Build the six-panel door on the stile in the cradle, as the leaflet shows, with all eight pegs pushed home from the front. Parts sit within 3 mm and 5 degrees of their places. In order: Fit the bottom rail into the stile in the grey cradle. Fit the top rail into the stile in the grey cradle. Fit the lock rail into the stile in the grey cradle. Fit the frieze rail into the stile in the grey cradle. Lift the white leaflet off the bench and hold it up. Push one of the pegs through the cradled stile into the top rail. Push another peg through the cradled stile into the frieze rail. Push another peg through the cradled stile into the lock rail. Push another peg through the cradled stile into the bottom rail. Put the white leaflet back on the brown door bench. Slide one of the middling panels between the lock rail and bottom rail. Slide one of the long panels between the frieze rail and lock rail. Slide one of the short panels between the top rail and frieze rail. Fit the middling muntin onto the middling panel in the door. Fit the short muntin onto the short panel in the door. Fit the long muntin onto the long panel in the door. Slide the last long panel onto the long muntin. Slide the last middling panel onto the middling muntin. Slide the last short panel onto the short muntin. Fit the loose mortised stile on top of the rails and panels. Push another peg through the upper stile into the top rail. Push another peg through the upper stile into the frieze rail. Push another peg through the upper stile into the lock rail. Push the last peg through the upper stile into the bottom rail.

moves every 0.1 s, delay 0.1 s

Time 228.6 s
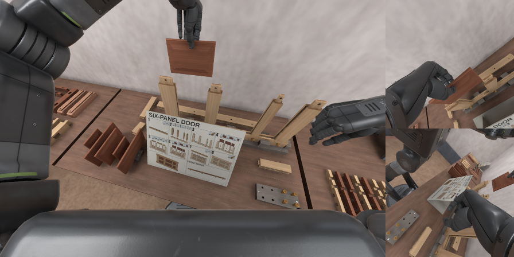C555 R586575291500600500400500506011t515529624i515565625m506544574r490540566l479539559e636538222 L499545364500600499466499406004t516464624i522445625m504446625r488447622l473449609e424525310 E500555

hold
hold
hold
hold
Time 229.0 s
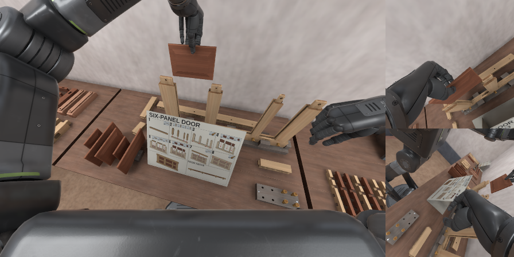C555 R587575291500600500400500506011t515529624i515565625m506544574r490540566l479539559e636538222 L500547364500600500466500406004t516464624i522445625m504446625r488447622l473449609e424527310 E500555

hold
Lt499481493m500507496r500501500
hold
L498500499
hold
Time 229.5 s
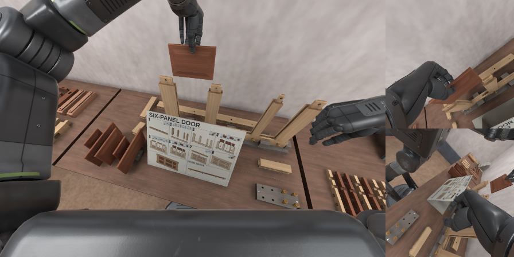C555 R587575291500600500400500506011t515529624i515565625m506544574r490540566l479539559e636538222 L500547364500600500466500406003t516464624i522445625m503447625r488447622l473449609e424527310 E500555

hold
hold
L499505498503501502500
L498510497504502503500
L498515498503502502500
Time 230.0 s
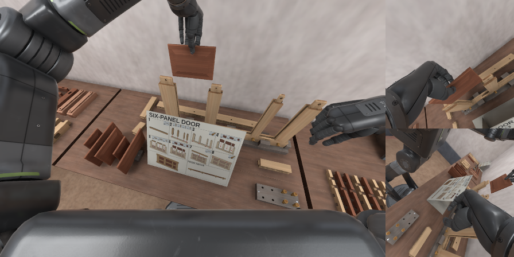C555 R587575291500600500400500506011t515529624i515565625m506544574r490540566l479539559e636538222 L499548364499600501466501406003t516464624i522445625m503447625r488447622l473449609e423527310 E500555

L498517499501501501500
L499518500
L499516500
L499511500
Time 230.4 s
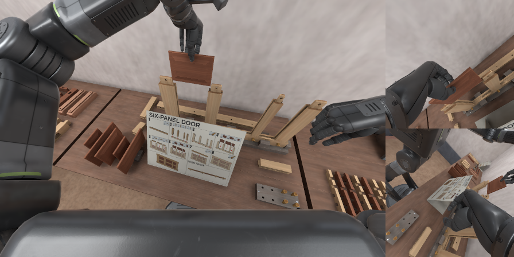C555 R587575291500600500400500506011t515529624i515565625m506544574r490540566l479539559e636538222 L499554364497600504464502407003t516464624i522445625m503447625r488447622l473449609e421530310 E500555

hold
L499500499
hold
hold
hold
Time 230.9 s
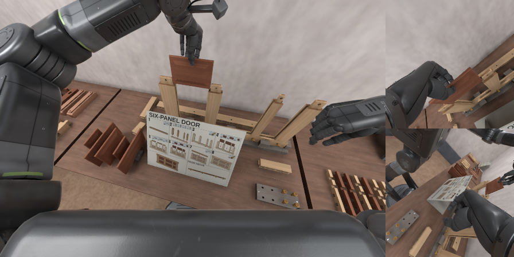C555 R587575291500600500400500506011t515529624i515565625m506544574r490540566l479539559e636538222 L499557364497600504464502407003t516464624i522445625m503447625r488447622l473449609e421532310 E500555

hold
L498501500500500498500
L496503501500500496500
L496505501
L498506500
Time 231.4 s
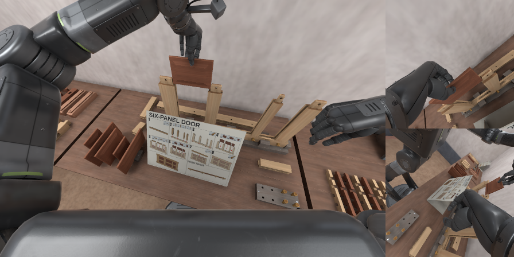C555 R587575291500600500400500506011t515529624i515565625m506544574r490540566l479539559e636538222 L499558364499600504464503407003t516464624i522445625m503447625r488447622l473449609e419533310 E500555

L499505499
hold
L499502500500499501500
L500502500501499502500
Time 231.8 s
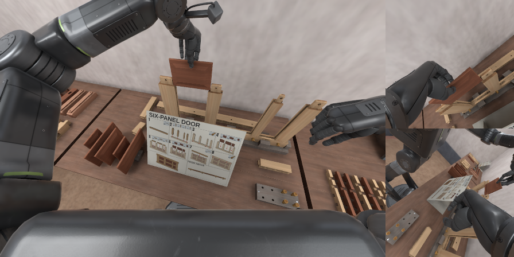C555 R587575291500600500400500506011t515529624i515565625m506544574r490540566l479539559e636538222 L498560364500600504464504407003t516464624i522445625m503447625r488447622l473449609e419534310 E500555

L501503499501500503500
L502504498t498481493i499511496m501507496e503495500
L501505499
L500505499
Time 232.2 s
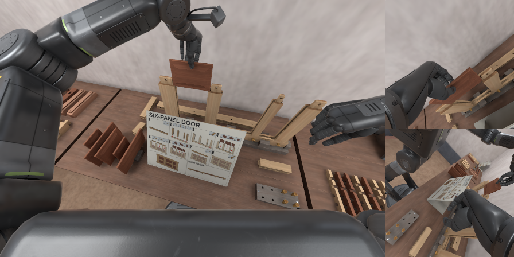C555 R587575291500600500400500506011t515529624i515565625m506544574r490540566l479539559e636538222 L499561364497600505465503407003t516464624i522445625m503447625r488447622l473449609e420533310 E500555

L499505499
hold
hold
hold
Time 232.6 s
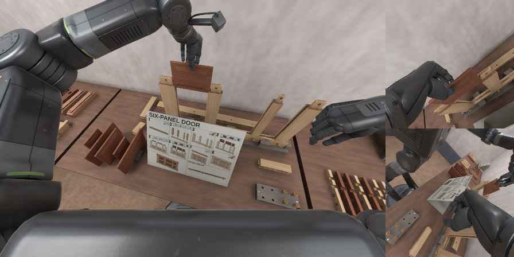C555 R587575291500600500400500506011t515529624i515565625m506544574r490540566l479539559e636538222 L499563364497600505465503407003t516464624i522445625m503447625r488447622l473449609e420534310 E500555

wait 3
L499517500
L499535500499500500500
L499546500
L498545500
